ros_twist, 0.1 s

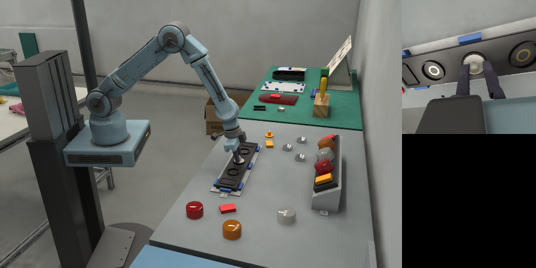R 605 -87 47, 24 -6 -97, -26 -97 0, 24. Base. Camera 595 -1314 719, -10 90 -42, 100 9 -4

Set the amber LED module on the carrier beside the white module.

twist: {linear: {x: 0.041, y: 0.067, z: 0.100}, angular: {x: -0.01, y: 0.08, z: 0.00}}
gripper: {position: 0.024}
cmd_vel: {linear: {x: 0.000, y: 0.000}, angular: {z: 0.00}}
